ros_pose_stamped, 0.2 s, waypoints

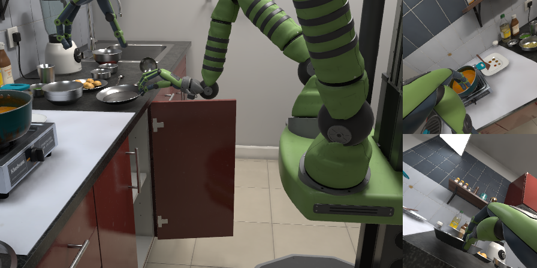R 679 -372 907, 89 3 -45, 45 2 89, 0, tips 14 31 146, 22 44 143, 6 46 145. L 649 173 1181, 0 0 -100, -100 0 0, 118, tips 15 27 141, 23 -110 144, 6 -110 144. Camera 283 1194 1363, 10 -92 -37, -99 -11 -1
right_pose: {position: {x: 0.6787, y: -0.3721, z: 0.9069}, orientation: {x: 0.590, y: 0.613, z: 0.376, w: 0.367}}
right_gripper: {position: 0.0000}
right_thumb: {thumb_x: 0.0137, thumb_y: 0.0309, thumb_z: 0.1460}
right_index: {index_x: 0.0220, index_y: 0.0445, index_z: 0.1432}
right_middle: {middle_x: 0.0061, middle_y: 0.0461, middle_z: 0.1448}
left_pose: {position: {x: 0.6487, y: 0.1727, z: 1.1807}, orientation: {x: 0.707, y: -0.707, z: -0.001, w: 0.001}}
left_gripper: {position: 0.1181}
left_thumb: {thumb_x: 0.0151, thumb_y: 0.0275, thumb_z: 0.1409}
left_index: {index_x: 0.0231, index_y: -0.1102, index_z: 0.1438}
left_middle: {middle_x: 0.0061, middle_y: -0.1103, middle_z: 0.1437}

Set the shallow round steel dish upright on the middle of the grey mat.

right_pose: {position: {x: 0.5694, y: -0.3962, z: 0.9172}, orientation: {x: 0.533, y: 0.687, z: 0.387, w: 0.307}}
right_thumb: {thumb_x: 0.0166, thumb_y: 0.0542, thumb_z: 0.1436}
right_index: {index_x: 0.0190, index_y: 0.0323, index_z: 0.1371}
right_middle: {middle_x: 0.0058, middle_y: 0.0351, middle_z: 0.1388}
left_pose: {position: {x: 0.6483, y: 0.1729, z: 1.1809}, orientation: {x: 0.707, y: -0.707, z: -0.001, w: 0.000}}
